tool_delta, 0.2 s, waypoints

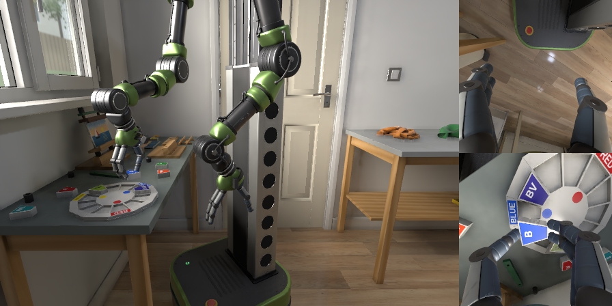R -331 275 785, -5 99 -10, -37 -11 -92, 42, tips 0 -32 145, 12 27 146, -12 26 146. L 2 405 741, 0 100 0, 90 0 44, 126, tips 0 75 145, 12 -74 147, -12 -74 147. Base. Camera 1089, 0 26 96, 100 1 0

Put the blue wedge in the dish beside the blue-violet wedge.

R516496511508501516485t500509498i500493498m500493498 L500500500 B500500500
